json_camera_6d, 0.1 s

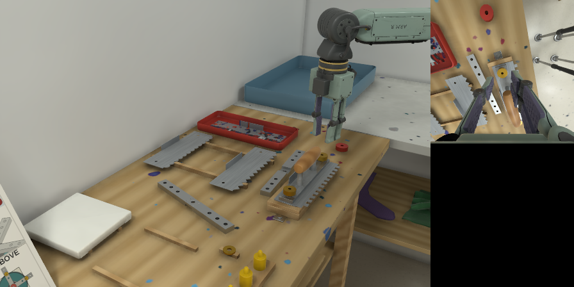R 261 -31 1078, -1 90 43, 65 33 -68, 34. Base. Camera 1366, 0 -90 -43
{"arm": {"position": [0.261, -0.031, 1.078], "rotation": [0.758, -0.274, 0.592, 0.652, 0.330, -0.683], "gripper": 0.034}, "base": [0.000, 0.000, 0.000]}

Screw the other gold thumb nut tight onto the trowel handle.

{"arm": {"position": [0.261, -0.045, 1.071], "rotation": [0.758, -0.275, 0.591, 0.652, 0.328, -0.684], "gripper": 0.034}, "base": [0.000, 0.000, 0.000]}
